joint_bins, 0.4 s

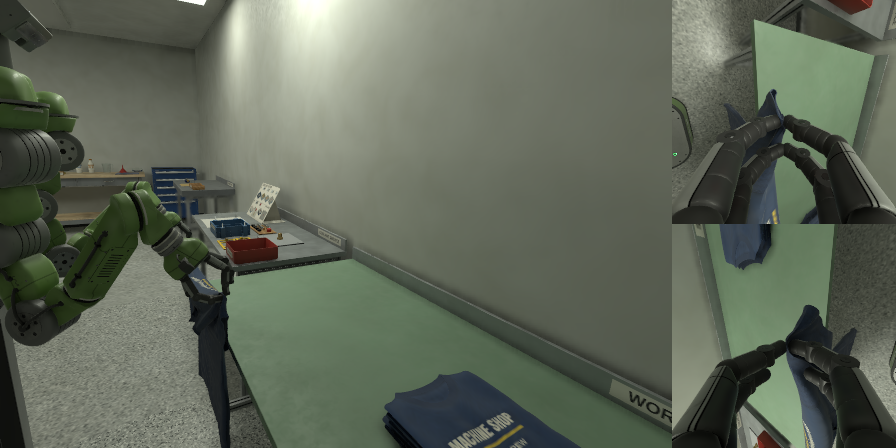R joints 29 -13 18 139 148 137 -69, 435 -304 1105, 64 1 -77, -77 0 -64, 0, tips 18 -3 143, 18 13 145, -18 31 146, -18 -24 146. L joints 27 -26 29 128 153 122 -63, 423 303 1049, 57 1 -82, 82 0 57, 0, tips 19 5 147, 18 -10 148, -18 -5 147, -18 4 147. Torso joints 813. Base. Camera 297 -1086 1435, 47 85 -22, 88 -48 3

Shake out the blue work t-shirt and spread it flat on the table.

126 130 127 126 128 125 131 0 128 128 128 128 128 128 128 128 128 128 128 128 128 128 128 128 128 128 128 0 128 128 128 128 128 128 128 128 128 128 128 128 128 128 128 128
